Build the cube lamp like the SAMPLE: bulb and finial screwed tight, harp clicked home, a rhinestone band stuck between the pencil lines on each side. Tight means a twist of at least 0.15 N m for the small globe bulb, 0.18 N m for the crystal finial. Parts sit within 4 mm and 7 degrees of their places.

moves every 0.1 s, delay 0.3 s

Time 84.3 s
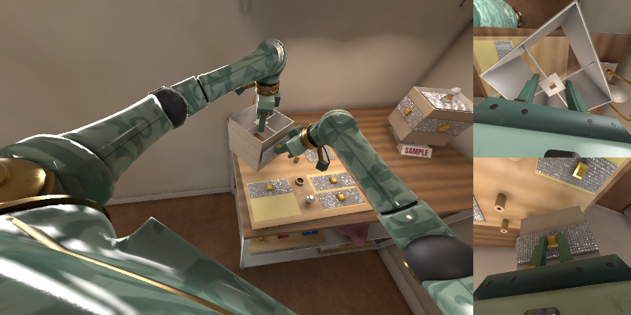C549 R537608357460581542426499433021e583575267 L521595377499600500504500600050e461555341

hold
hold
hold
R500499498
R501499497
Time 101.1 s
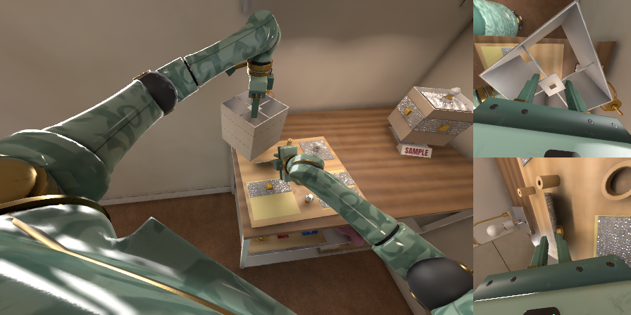C549 R539623360487567573512574434017e585582260 L515583379499600500504500600050e456547343

R499504502
R499505501
R499504500
R500503499
hold
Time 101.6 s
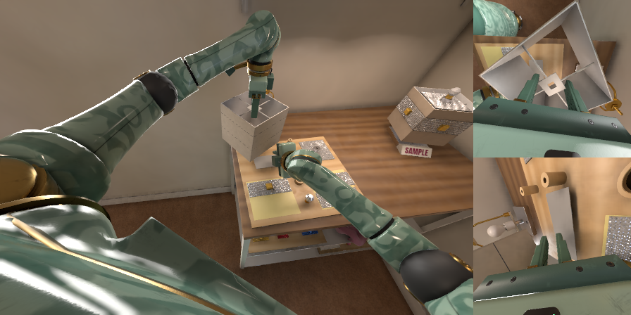C549 R538624364487567573512574434017e583581262 L515583379499600500504500600050e456547343

hold
hold
R500499497498500499503 L490499501
R501499494495500499506 L480499502
R501499493493500499500 L473499503
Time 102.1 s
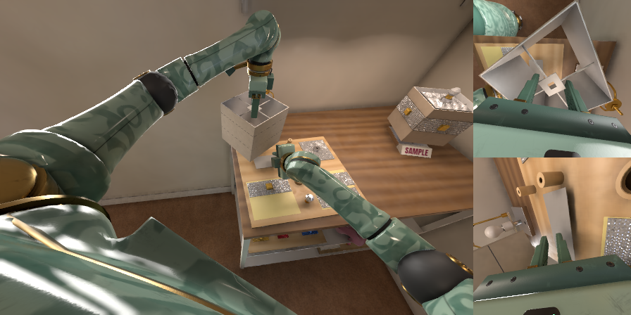C549 R538626364487567573512574434017e582582262 L515583379499600500504500600050e456547343

R501499493493500499500 L470499503
R501499493493500499500 L470499503
R501499493493500499503 L472499503
R501500494494500499500 L478499502
R501502495495500499500 L485499501
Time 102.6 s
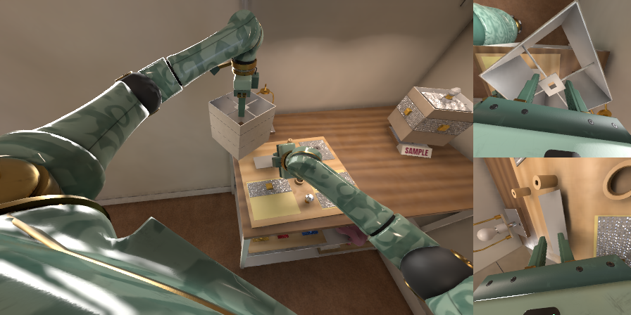C549 R539625361488574566513567427023e583580263 L503583381500600500505500600050e446548344

R501503497495500499500 L493499500
R501503498495501499500
R501504498496501499500
R500504497496500499500
R500504497496500499500
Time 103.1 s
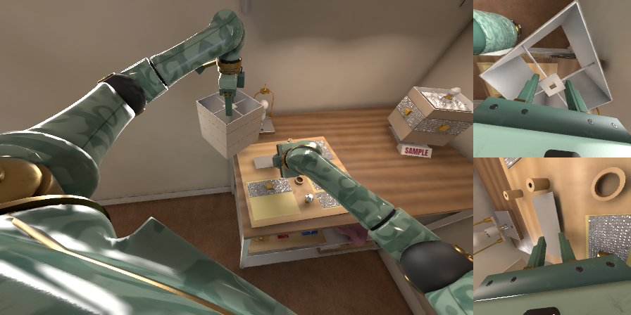C549 R539626358490581558514559420026e583578265 L494583382500600500504500600050e437548343

R500503498496500500500
R500503498496500500500
R501503498497500499500
R500502499498500499500
hold
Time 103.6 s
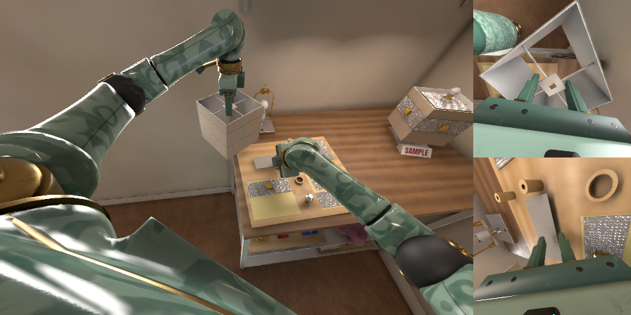C549 R539629357491585551514552416026e581577267 L494583382499600500504500600050e438548343

hold
hold
R499502501
R499504502
R499506504
R499506504
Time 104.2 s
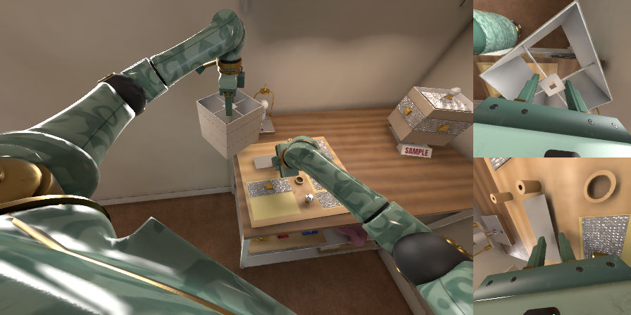C549 R539630357492587549515550415026e580576267 L494583382500600500504500600050e438548343

R499505504
R499503503
R500501503
R499500504
R499500504
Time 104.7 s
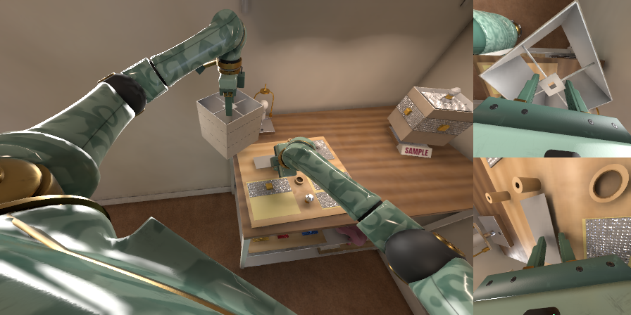C549 R539633359491587549515550415026e577576269 L494583382499600500504500600050e438548343

hold
R500499501
hold
hold
hold
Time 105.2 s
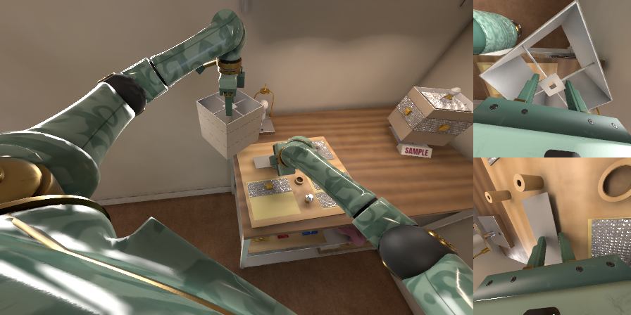C549 R539633361492587549515550415026e574575270 L494583382500600500504500600050e438548343

R500500500
hold
hold
hold
R499498502501499500500
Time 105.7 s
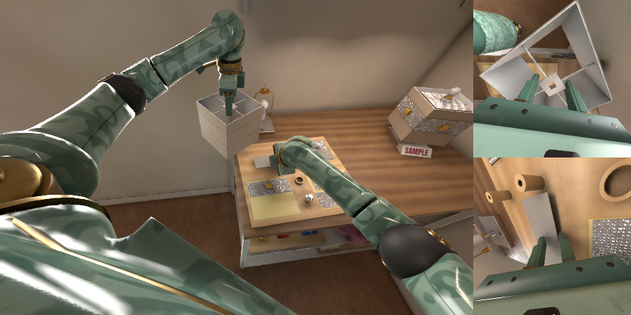C549 R539633362492587549515550415026e574575270 L494583382500600500504500600050e438548343

R499496504503499501500
R499494505505500501500
R500493505507500501500
R499492505509500502500
R499493506511500502500
R498494506512500502500
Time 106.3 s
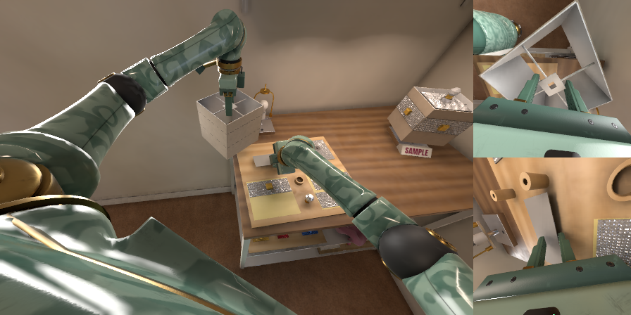C549 R538632363491585552515553417026e574575270 L494583382500600500504500600050e438548343

R498495505511500502500
R499496504510500501500
R500497503508500501500
hold
hold
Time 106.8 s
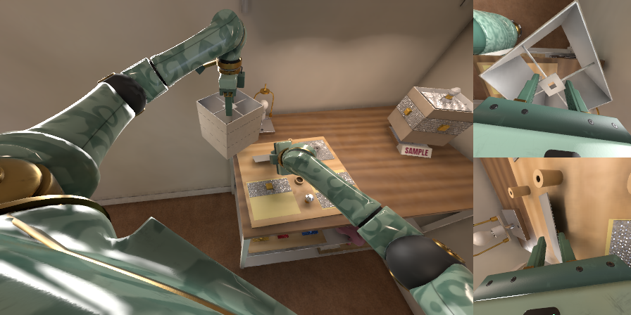C549 R538629367488573567513569428026e578579266 L494583382500600500504500600050e438548343

hold
R499499500501500500474
hold
hold
R500500499
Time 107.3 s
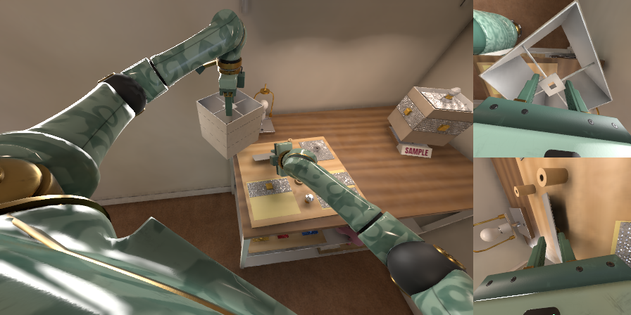C549 R538628368487568572512574433026e579580265 L494583382500600500504500600050e438548343

hold
hold
R501490496499500500500
R501480493499499499500
R501474490500497497500
R501475488500494494500
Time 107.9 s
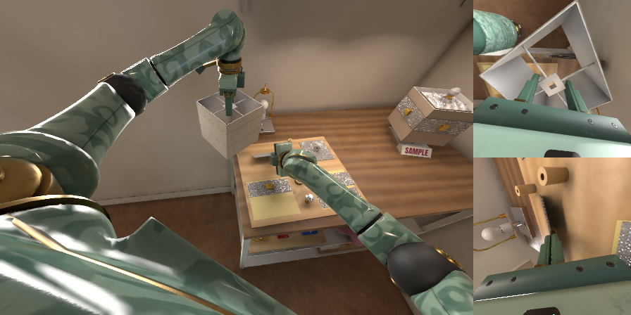C549 R537628367487567573512574434002e578581264 L494583382500600500504500600050e438548343

R501478486500489489500
R500481483501485484500
R500482481501483482500
R500481480501482481500e520479501 L499499499
R500482480501481480500e519478502
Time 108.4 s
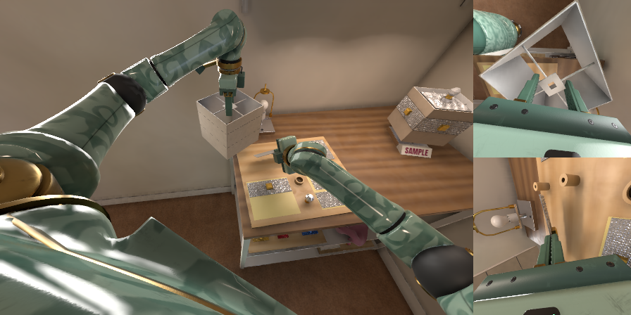C549 R538616361487569571529571436001e586577263 L494583382500600500504500600050e438548343

R500485480501480479500
R500489481501480480500
R500491482502480480500
R499493482503480480500
R499494483503480480500
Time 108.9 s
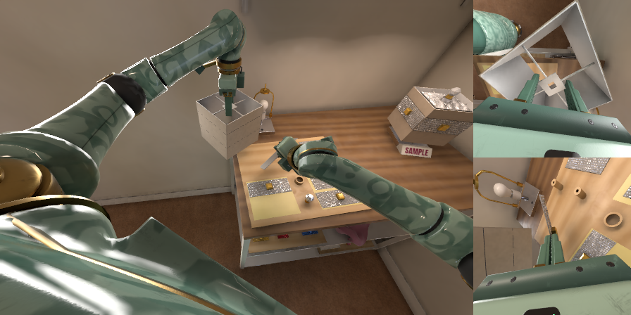C549 R538607350488572569571554456001e596568263 L494583382500600500504500600050e437548343

R500494483502480480500
R500494483502481481500
R499495483503481481500
R499496483503481481500
R499498484504481480500
